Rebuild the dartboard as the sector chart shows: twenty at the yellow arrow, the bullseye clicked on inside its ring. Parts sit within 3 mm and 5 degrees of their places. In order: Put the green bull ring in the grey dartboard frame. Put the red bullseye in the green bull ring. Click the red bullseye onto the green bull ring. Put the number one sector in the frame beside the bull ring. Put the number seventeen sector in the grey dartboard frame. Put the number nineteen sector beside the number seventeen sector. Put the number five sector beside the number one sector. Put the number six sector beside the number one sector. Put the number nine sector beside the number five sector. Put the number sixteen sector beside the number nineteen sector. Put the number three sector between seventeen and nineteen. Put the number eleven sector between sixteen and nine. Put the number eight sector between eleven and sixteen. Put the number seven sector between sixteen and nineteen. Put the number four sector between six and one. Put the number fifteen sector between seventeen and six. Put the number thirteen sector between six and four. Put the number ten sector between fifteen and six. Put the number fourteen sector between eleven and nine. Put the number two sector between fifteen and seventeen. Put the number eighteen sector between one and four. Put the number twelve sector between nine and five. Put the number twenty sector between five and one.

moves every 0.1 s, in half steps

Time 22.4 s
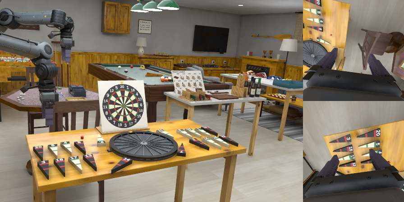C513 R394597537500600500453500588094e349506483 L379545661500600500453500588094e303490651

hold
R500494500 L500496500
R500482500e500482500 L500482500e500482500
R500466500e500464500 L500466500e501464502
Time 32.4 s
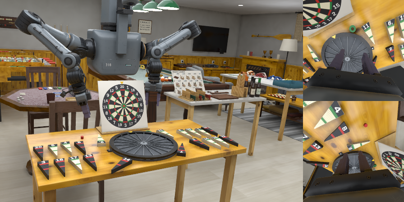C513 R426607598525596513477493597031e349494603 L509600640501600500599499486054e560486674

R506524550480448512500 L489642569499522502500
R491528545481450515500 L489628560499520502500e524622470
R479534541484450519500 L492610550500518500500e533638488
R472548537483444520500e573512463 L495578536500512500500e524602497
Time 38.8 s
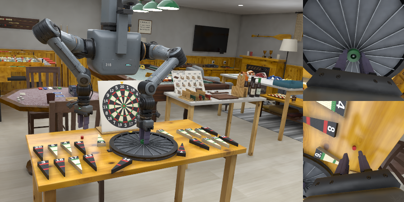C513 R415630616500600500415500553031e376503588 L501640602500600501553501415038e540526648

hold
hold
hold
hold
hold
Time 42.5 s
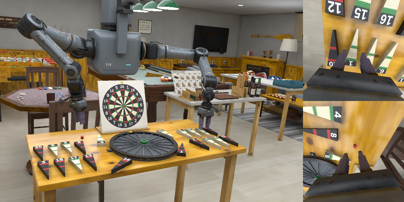C513 R412619612514598513428501569031e353498598 L595636666500600500412500453043e589526728

R510448498523530469500
R525456504522526466500e399548578
R542474506516526468500e431554555
R553494507510528471500e459554531
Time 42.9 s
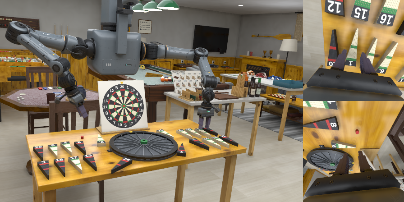C513 R419612612540589520445506583031e331508614 L595636666500600500412500453043e589527728

R546512515507522486500e496528495
R530528520504514500500e534492461
R525532522503508508500
R528528524502502514500
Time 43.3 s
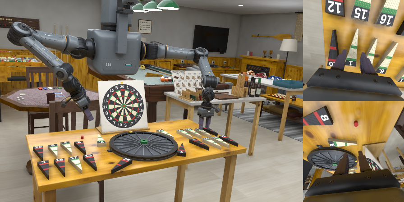C513 R426617617542589519453503588031e336509608 L595636666500600500412500453043e589526727

R527520518500498518500
R515506506495496518500
R500496496494496517500
R490492488494498515500
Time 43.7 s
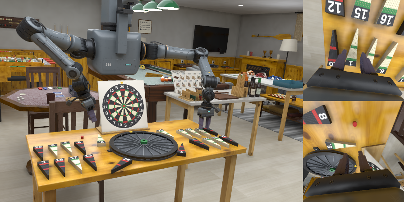C513 R428619618529594517451499587031e353502597 L595636666500600500412500453043e589526727

R487492482493498514500
R484492483493498514500
R486492484492498516500
R485494481490498515500
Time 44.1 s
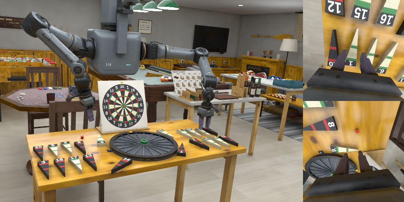C513 R425617614518598512450499586031e360496595 L595636666500600500412500453043e589526727

R485496481490498515500e528482494
R484496483489496517500e531490491
R482516491488494519500
R480556503488496519500
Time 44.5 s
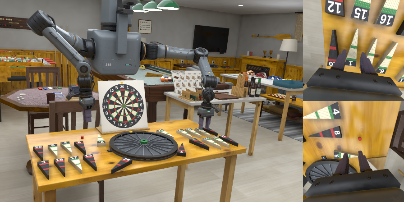C513 R421619611505600503447500585031e368494593 L595636666500600500412500453043e589527728

R476582517491500513500
R469580525495508506500e544556471
R468564522498512504500e550528481
R477540515500510500500e556502491
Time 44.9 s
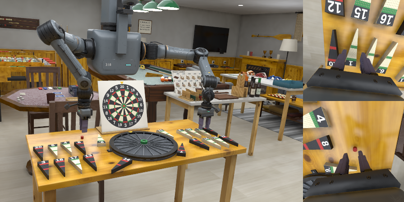C513 R415635616500600500452500588031e382504586 L595636666500600500412500453043e589527727

R485520508e542492497
R492506503500502500500e516496499
hold
hold
hold
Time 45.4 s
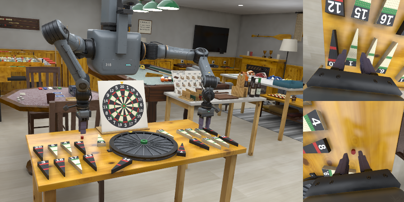C513 R414637616500600500453500588031e387503586 L595636666500600500412500453043e589527728

hold
R501494498501506498500
R501484494504514497500e462494508
R500466487506528496500e417488518
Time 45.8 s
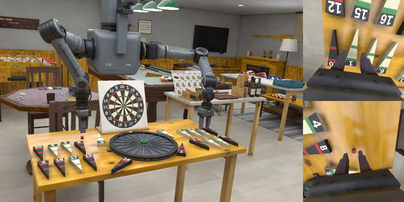C513 R414634615501600502461499592031e383502586 L595636666500600500412500453043e589526728

R501446480508542493500e393476533
R502434474514552487500e385464549
R506430471516556481500e380468562
R513432475517552475500
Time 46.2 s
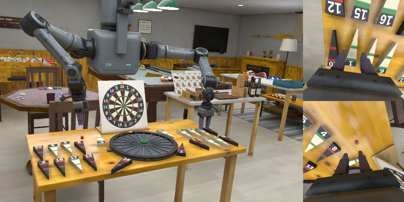C513 R415620610515598509498491600031e358496597 L595636666500600500412500453043e589526728

R522440484520544470500
R532452485526542462500
R544464484533540454500
R564472494533534449500
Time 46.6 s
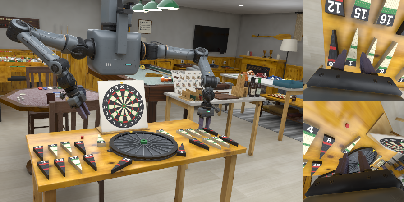C513 R423609607548585520523466591031e333505613 L595636666500600500412500453043e589527728

R576478505528528454500
R562492514520518479500e505526487
R543508522510510503500e545470451
R532518525502502519500e573446432
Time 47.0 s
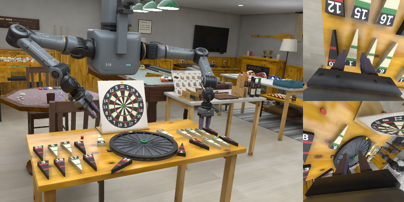C513 R436609611560577523529453583031e333512611 L595636666500600500412500453043e589527728

R524524528497498528500
R513522518489494530500
R503518508483490529500
R496512498480490526500
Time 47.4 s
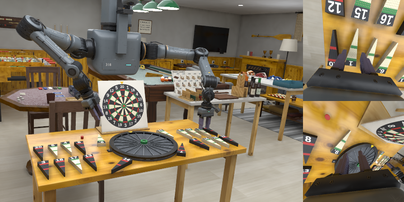C513 R438613614540590517533468589031e353500598 L595636666500600500412500453043e589527727

R493508492480490521500
R490508488482490518500
R490506488484492519500
R487506486481490519500
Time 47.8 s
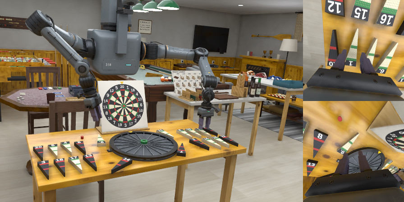C513 R436615611525596506530486594031e366494594 L595636666500600500412500453043e589527727

R481510484481488519500e545490487
R472518485483484520500e534508486
R461528489482480522500e533522483
R442550499485476526500e530542477
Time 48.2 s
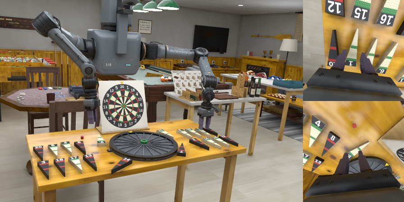C513 R429620608509599495518503598031e375495590 L595636666500600500412500453043e589527728

R427568512491474527500e529554474
R434572527501480516500e523546481
R452566536508488506500e541518485
R467546533511494501500e551498493
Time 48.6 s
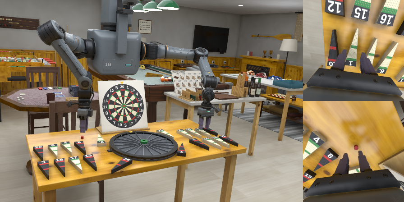C513 R416635614500600497504503600031e382504586 L595636666500600500412500453043e589527727

R481522519507498499500e535492498
R491508509e514494498
hold
R500500500
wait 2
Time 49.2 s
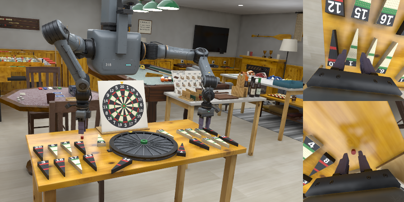C513 R414637616500600500504500600031e387503586 L595636666500600500412500453043e589527728

hold
R498492495504504497500e472498506
R496484491505510494500e440492512
R494466486509516487500e393484528
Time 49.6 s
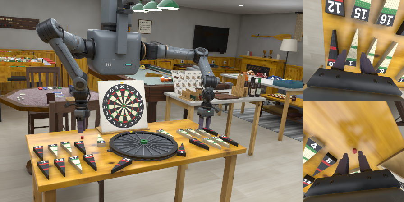C513 R413634615503600502509497600031e381502587 L595636666500600500412500453043e589527728

R498450486514522478500e360472549
R517436493521524464500
R539430502522522453500
R557426498517518450500
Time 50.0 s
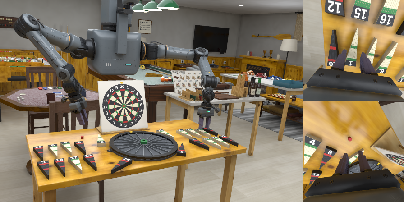C513 R419620613533593514522478595031e348498601 L595636666500600500412500453043e589527728

R565428491513514453500e414518566
R563438496514512460500e446520544
R553454507517512471500
R543474513517510484500
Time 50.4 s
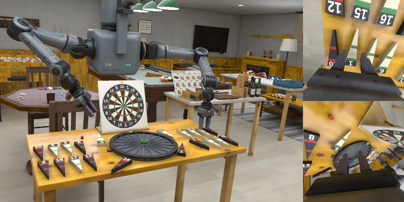C513 R432608614558579519523461589031e334503612 L595636666500600500412500453043e589526728

R534494513513508497500
R520508515510504512500
R507518517509502522500
R498520513503498529500
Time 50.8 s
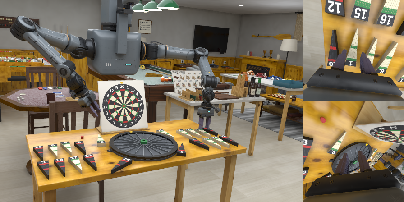C513 R435610617549584523530458586031e342501605 L595636666500600500412500453043e589526727

R494518508499494529500
R493514501493494526500
R488512496493494523500
R488508494492494520500
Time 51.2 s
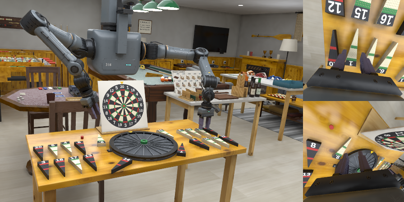C513 R433613617531593521533468589031e358494597 L595636666500600500412500453043e589526727

R487506491491494518500
R485508490489492517500
R484510487486490518500e545490487
R481516484485488521500e542504483
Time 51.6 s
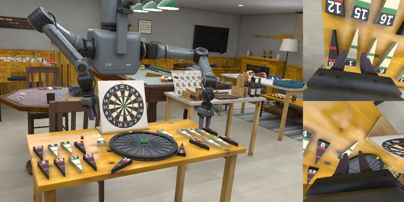C513 R430615614517598514531481593031e368490594 L595636666500600500412500453043e589526727

R476526481482486522500e542520479
R461550484479486523500e540542471
R446572490479488523500e535568466
R446580508486498513500e523572473
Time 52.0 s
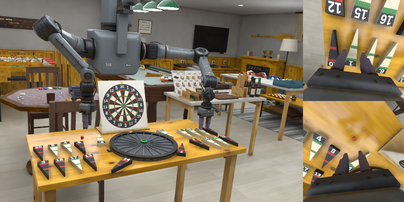C513 R420628612500600500524500597031e377499588 L595636666500600500412500453043e589527728

R456572525495508504500e546532481
R468550524500510500500e565500488
R480526512501508498500e545492496
R490510506e514496498
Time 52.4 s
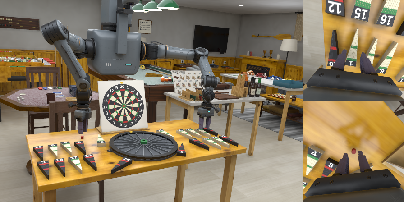C513 R414637616500600500530500595031e387503586 L595636666500600500412500453043e589527728

R496502503e504498500
hold
hold
hold
hold
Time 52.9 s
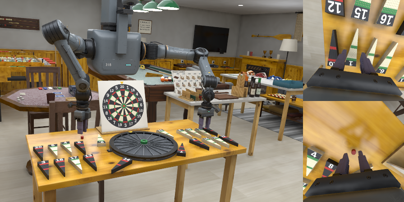C513 R414637616500600500530500595031e387503586 L595636666500600500412500453043e589527728

R496496491497502501500e477502502
R490488477496502500500e449502507
R479474453491504500500e412492518
R469458433487508500500e406476530
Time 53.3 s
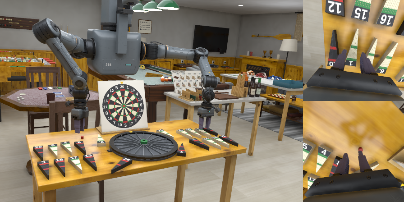C513 R411633608500600495532505594031e376502588 L595636666500600500412500453043e589526728

R458442420484512501500
R451430412482514500500
R446424416481518497500
R444422426482520495500e410454579
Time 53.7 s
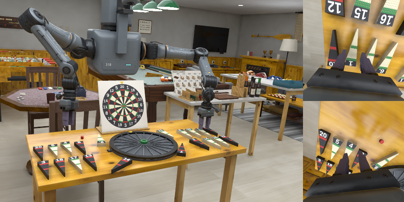C513 R400617590501598482544516588031e355492600 L595636666500600500412500453043e589526728

R444422438482522495500e421456583
R447422446483522494500e434460585
R446424456486524493500e444454588
R441424465487524491500e461452590
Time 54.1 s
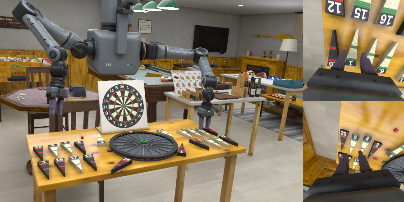C513 R388600579502596471559522577031e339482619 L595636666500600500412500453043e589527728

R444432478490526488500e469452592
R450442492494528486500e477460589
R468460510500530478500e478474583
R486480527507530470500e477488571
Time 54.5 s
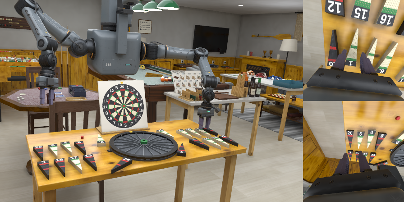C513 R379589579509594468578514562031e333474639 L595636666500600500412500453043e589527728

R509498539515528463500
R531510545519526458500
R552516547523524456500
R567518544524520454500
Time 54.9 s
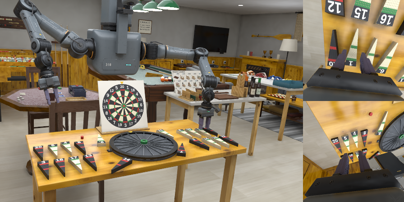C513 R387591589534592478587478544031e327477648 L595636666500600500412500453043e589526728

R579514538522518453500
R588512530521516455500
R597516503524518463500
R600526477524518474500
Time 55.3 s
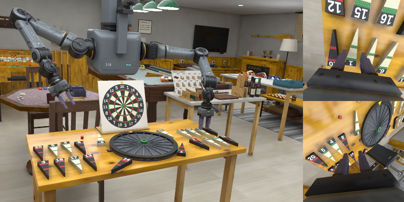C513 R407595593558581487580446526031e321489643 L595636666500600500412500453043e589526728

R592534471518512491500
R578540475514504507500
R569544488510494516500
R566552516502482521500
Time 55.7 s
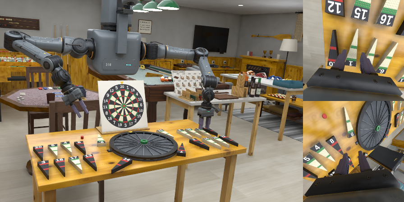C513 R424605589553585495583449521031e322519624 L595636666500600500412500453043e589526727

R561560543499470524500e556668434
R539574560492458532500e572632438
R511588571486446540500e578600444
R475592575484440544500e568562454
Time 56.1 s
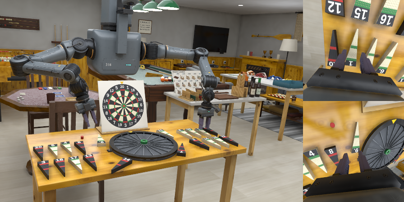C513 R430622603530595504581472552031e336549612 L595636666500600500412500453043e589526727

R448586570484438544500e553530462
R435568557487446538500e535508471
R436550546492456529500e521498481
R450534533494468520500e512498490
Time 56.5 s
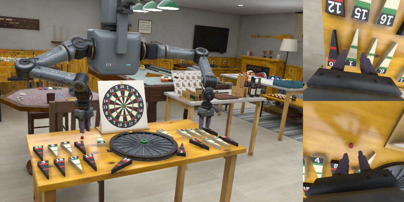C513 R417636615504600501559497581031e344552605 L595636666500600500412500453043e589527727

R468520519496480512500e509500496
R486508511499490506500e506500496
R495502504
hold
hold
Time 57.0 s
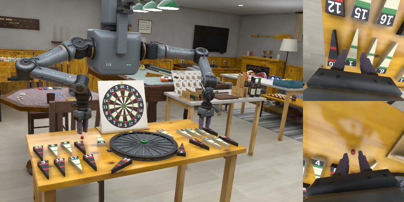C513 R414637616500600500553500585031e344552605 L595636666500600500412500453043e589526727

R500504500
R500508500e504498497
R498516499499502502500e505498494
R499522497e505500496
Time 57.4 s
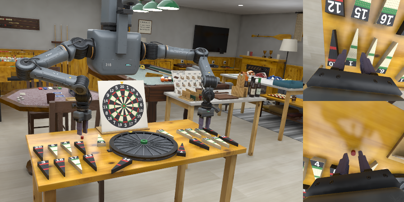C513 R414639616500600500554500584031e345552604 L595636666500600500412500453043e589527728

R500524500
R500522500
R500518500
R500512500
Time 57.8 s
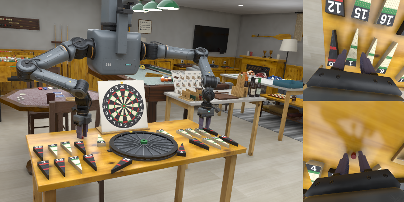C513 R414644616499600500554500584031e346553604 L595636666500600500412500453043e589526727

hold
hold
R500500500500500500477
hold
hold
